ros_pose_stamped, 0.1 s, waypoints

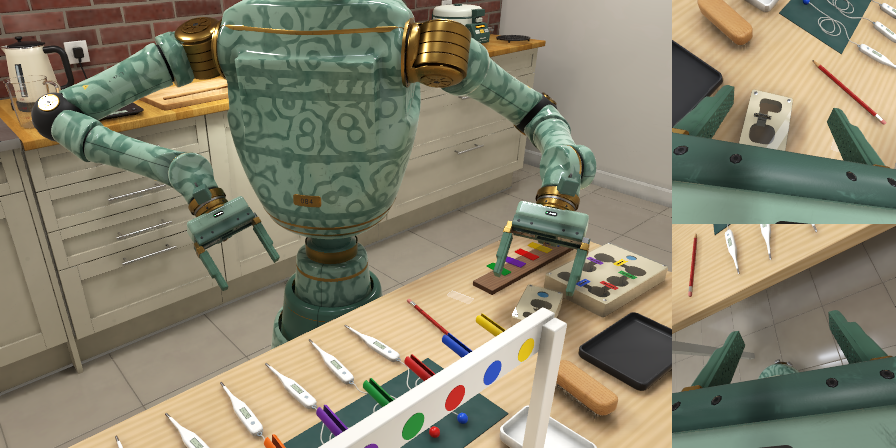R 367 -37 69, 35 65 -67, 75 -63 -22, 93. L 303 439 85, 73 -19 -66, -23 -97 3, 103. Camera 1142 368 575, -86 -27 -44, -28 96 -3
right_pose: {position: {x: 0.3669, y: -0.0367, z: 0.0694}, orientation: {x: -0.845, y: -0.346, z: -0.315, w: 0.258}}
right_gripper: {position: 0.0930}
left_pose: {position: {x: 0.3028, y: 0.4393, z: 0.0846}, orientation: {x: 0.905, y: -0.102, z: 0.408, w: 0.060}}
left_gripper: {position: 0.1030}

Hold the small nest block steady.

right_pose: {position: {x: 0.3597, y: 0.0149, z: 0.0760}, orientation: {x: -0.850, y: -0.335, z: -0.313, w: 0.260}}
right_gripper: {position: 0.0840}
left_pose: {position: {x: 0.2947, y: 0.4426, z: 0.0817}, orientation: {x: 0.905, y: -0.102, z: 0.408, w: 0.060}}
left_gripper: {position: 0.1000}
